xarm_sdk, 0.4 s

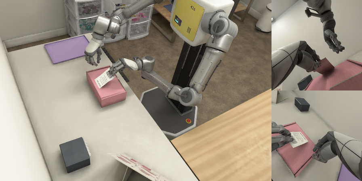R 631 -112 143, -18 4 -98, 94 31 -16, 6, tips 17 39 134, 25 62 135, 6 61 135, -11 63 132. L 585 -6 142, 86 -6 -50, -50 2 -86, 0, tips 18 -44 133, 24 -55 135, 6 -56 135, -11 -52 130. Base. Camera 1047 841 1095, -41 -52 -75, -86 50 11
right.set_servo_cartesian([630.5, -112.0, 143.3, -170.9, -5.2, 107.6])
right.set_gripper_position(48)
right.move_thumb(16.7, 39.5, 134.4)
right.move_index(24.7, 61.7, 135.5)
right.move_middle(6.3, 61.3, 134.8)
right.move_ring(-11.1, 62.6, 131.6)
left.set_servo_cartesian([584.7, -5.9, 142.0, -120.1, -0.9, -93.4])
left.set_gripper_position(0)
left.move_thumb(17.6, -44.1, 132.8)
left.move_index(23.7, -55.2, 135.1)
left.move_middle(6.1, -56.4, 134.7)
left.move_ring(-10.7, -51.5, 130.2)
base.move(0.0, 0.0, 0.0)

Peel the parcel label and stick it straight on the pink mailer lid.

right.set_servo_cartesian([644.0, -33.6, 135.5, -170.9, -5.0, 107.6])
right.set_gripper_position(46)
right.move_thumb(16.3, 39.6, 134.4)
right.move_index(24.5, 61.4, 134.8)
right.move_middle(6.3, 61.3, 134.9)
right.move_ring(-11.1, 62.7, 131.6)
left.set_servo_cartesian([578.6, -4.4, 123.4, -120.2, -0.9, -93.4])
left.move_thumb(10.6, -58.3, 127.0)
left.move_index(22.7, -44.8, 130.5)
left.move_middle(6.0, -50.8, 131.9)
left.move_ring(-10.8, -51.1, 129.9)
